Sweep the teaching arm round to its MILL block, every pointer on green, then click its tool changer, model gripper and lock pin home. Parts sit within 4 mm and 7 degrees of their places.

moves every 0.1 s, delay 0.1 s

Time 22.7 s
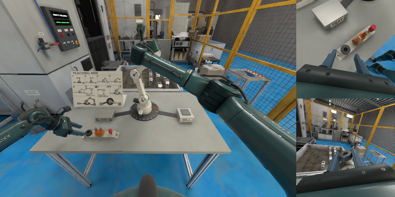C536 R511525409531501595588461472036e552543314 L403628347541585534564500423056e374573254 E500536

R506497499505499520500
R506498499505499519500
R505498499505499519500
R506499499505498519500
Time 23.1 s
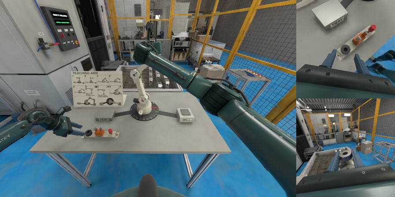C536 R513524408530502596595488471036e554546314 L403628347541585534564500423056e374573254 E500536

R506499498505498519500
R507500498505499519500
R508501498505499520500
R510502497505499520500
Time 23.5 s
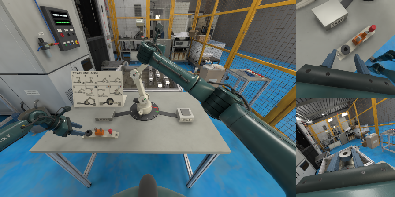C536 R517524407528502596594521472036e557551313 L403628347541585534564500423056e374573254 E500536

R513503497505499519500
R516504496505499518500
R519506495505499518500
R523508494505499518500
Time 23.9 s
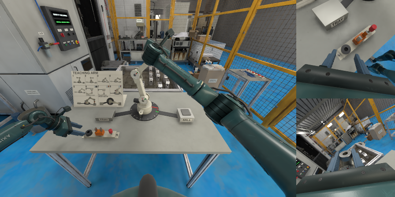C536 R521525406527502596586545475036e560555313 L403629347541585534564500423056e374573254 E500536

R525509494505500518500
R526510494505500518500
R526511494504500518500
R527513494504501518500
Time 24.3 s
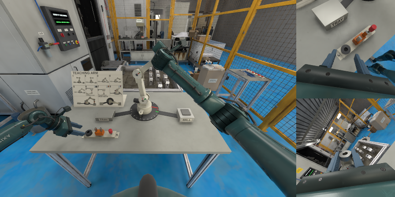C536 R530529404525502597570569481036e567564310 L403629347541585534564500423056e374573254 E500536

R528514494504501518500
R527515494504501518500
R527516494504501518500
R526517495504501519500
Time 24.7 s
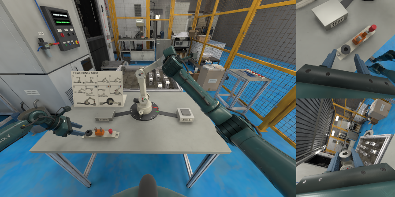C536 R539535401524501597549586487036e573573306 L403629347541585534564500423056e374573254 E500536

R525518495504501519500
R525519495503502519500
R524520496503502519500
R524521496503502519500
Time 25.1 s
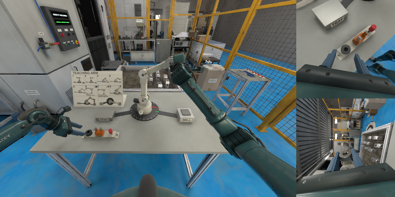C536 R547542399523500597523597495036e578582300 L403629347541585534564500423056e374573254 E500536

R524522496502502519500
R523523496502501519500
R522523497502501519500
R520523497502501520500
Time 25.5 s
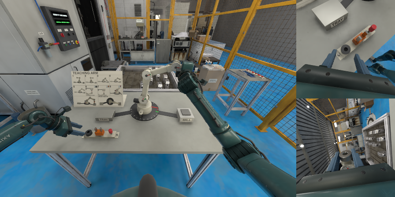C536 R555550397523499597497600502036e580591294 L403629347541585534564500423056e374573254 E500536

R519524497502501520500
R518524497503501520500
R517524497503501519500
R516524498503501519500
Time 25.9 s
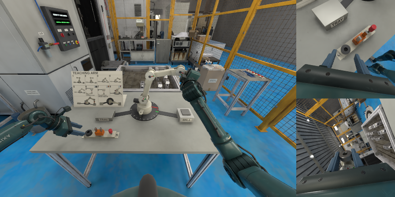C536 R561559395524498597469595509036e579598286 L403629347541585534564500423056e374573254 E500536

R515525498503501520500
R515526498503501520500
R514526498503500520500
R513526498503500520500
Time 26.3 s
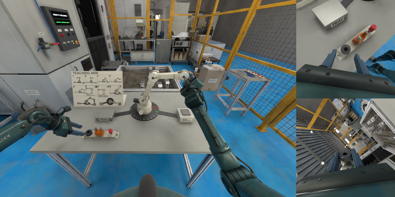C536 R566568394524497597445582516036e576605280 L403629347541585534564500423056e374573254 E500536

R512525498502500520500
R510525499503500520500
R509525499503500520500
R509525499503500520500
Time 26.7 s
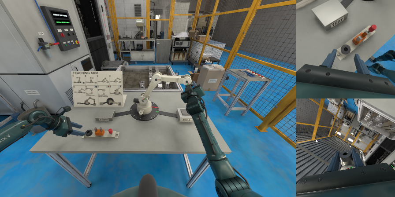C536 R569578393524497597425563520036e570610274 L403629347541585534564500423056e374573254 E500536

R508525499504500520500
R507524499504500520500
R507525499504500520500
R506525499504500520500
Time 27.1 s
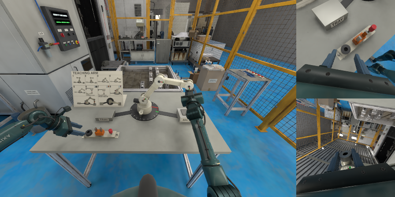C536 R571587393524497597411539523036e562613269 L403629347541585534564500423056e374573254 E500536

R505525499504500521500
R504524499503501520500
R503522499503501519500e483502497
R503517500502501514500e488502498
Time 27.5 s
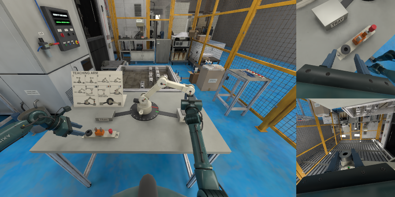C536 R571596393525497597404512525036e552614266 L403629347541585534564500423056e374573254 E500536

R503510500501501508500e492500499
R503505500e496499500
Re497499500
R503503500499501502500
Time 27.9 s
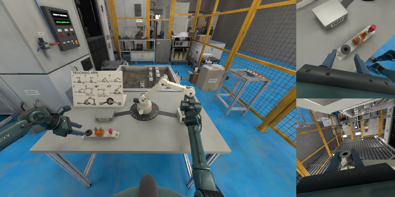C536 R571599393525497597403502525036e549614266 L403628347541585534564500423056e374573254 E500536

hold
hold
hold
Re505501500
hold
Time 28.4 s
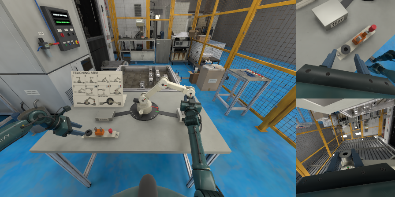C536 R571599393525497597403502525036e549614266 L403628347541585534564500423056e374573254 E500536

R503505499e506501499 L503506502
R504508499500501501500 L507516506499500500500
R505511498 L510521508
R505512497500501502500 L510520508499499500500
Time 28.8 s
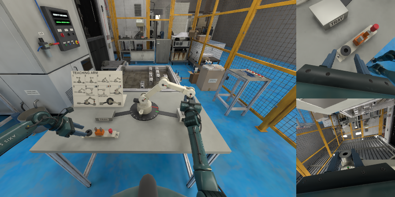C536 R571600392525497597403501525036e551615266 L405633348541585533564499423056e375575256 E500536

R504510497 L508516506
L507513504
R502503499 L505508503
R501502499 L503503502
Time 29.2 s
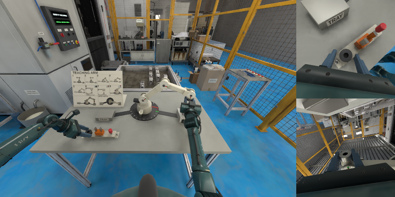C536 R572602392526497597403499526036e549615265 L408639351541585533565498424056e379580259 E500536

R500501499 L502502501
hold
R501501500500500500500
hold
R501501500
R501501500500500500520 L502502500500501500460
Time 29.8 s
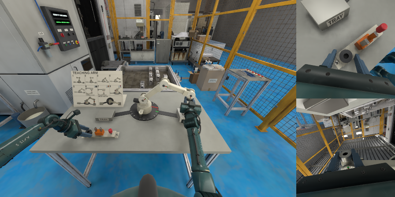C536 R572602392526497597403499526036e548615265 L408639351540585533565499424056e379580259 E500536

L502502500500501500460
L502502500499501499460
L502502499499500499460
L502502499500500500462
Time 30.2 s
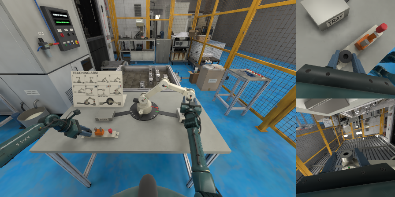C536 R572602392526497597403499526056e548615265 L408639351541585533564499423037e379581260 E500536

L501502499
hold
hold
Re507501499
Re512502499
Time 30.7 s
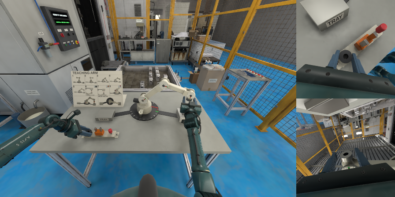C536 R572603392526497597403499526056e548615265 L408639351540585533564499423037e379581259 E500536

R498501494 L500498499
R495501483e507507484 L500491499
R491500471e508509472 L499481500
R488500461500499498500e507510463 L499473500
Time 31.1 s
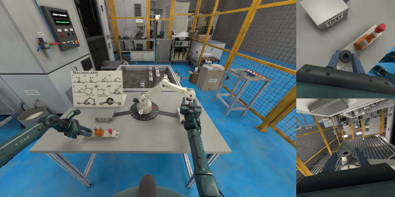C536 R571603388526497597403499526056e552617261 L409638351540585533564499423037e379580259 E500536

R482497460501497494500e503509461 L500465500
R476493467502495489500e501506467 L500456500
R473490477503493485500e501503475 L505451500501501498500
R473490484503492483500 L514451501502502495500
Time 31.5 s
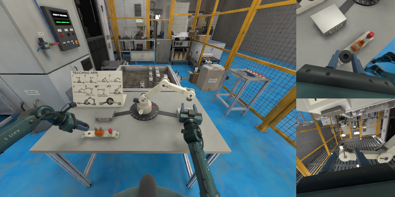C536 R563601373521494597403507522056e554620246 L409623351540585533564499424037e376574259 E500536

R473490487503492483500 L526459503504503490500
R473489488503492483500 L539471505507504486500
R473489488503492483500 L546481506508505484500e508517503
R473490488503492483500 L548485505508505484500
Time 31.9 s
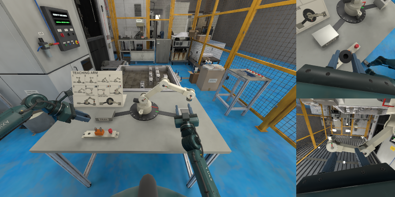C536 R551597367507486599406531511056e559621240 L419606352552577536561496421037e375572260 E500536

R473491487503492483500 L548486505509505484500
R472490487503492483500 L547487505509505483500
R472490487503492484500 L547486504509506483500
R473490488503492484500 L547486505508505484500
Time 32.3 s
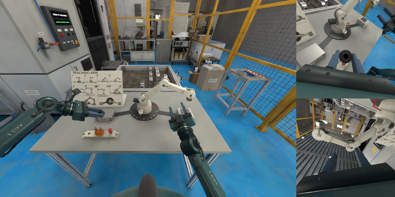C536 R539592361492483598416554502056e569620239 L440600354572557540553492416037e380581262 E500536

R473491487502491483500 L547485505508505484500
R473491487502492483500 L546485504509505483500
R473491487503492483500 L545485504509505483500
R472491487503491483500 L545486504509505484500
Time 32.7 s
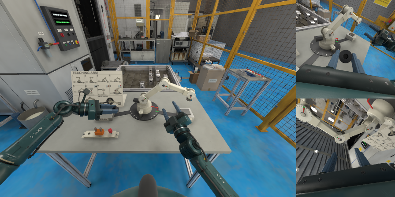C536 R528588356476484596432573495056e582616244 L460593356586533540544491411037e389591265 E500536

R473492487503492483500 L545486504509505484500
R473492487503492484500 L546485503508505484500
R474492487502492485500 L545485503508505484500
R478494488502493486500 L544485503509505484500
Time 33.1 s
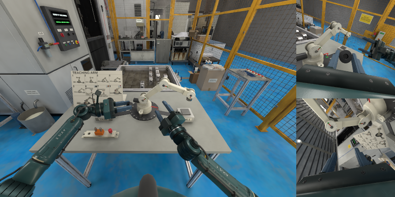C536 R516584350461487591453588492056e592610254 L480587358593506535536493407037e404601270 E500536

R483496491502494489500 L539487502508505485500
R489497494501496493500 L532489502506504488500
R494498497500498496500 L523491502505503491500
R497499499 L515494501503502494500
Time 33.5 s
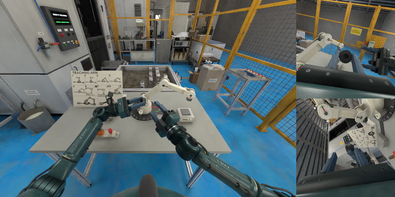C536 R508582347452493587469594491056e597605262 L497582359594482528528497404037e422608274 E500536

L507497500
L503499500500500499500
hold
hold
